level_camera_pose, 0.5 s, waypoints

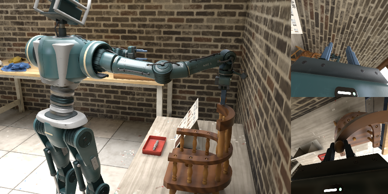R 369 437 1242, 0 100 0, -34 0 -94, 29. L -1 337 1894, 96 0 -30, 0 -100 0, 44. Base. Camera 965, 0 32 95, 100 0 0
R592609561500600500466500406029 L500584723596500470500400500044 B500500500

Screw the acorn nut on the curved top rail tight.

R592609561500600500400500498000 L500584724
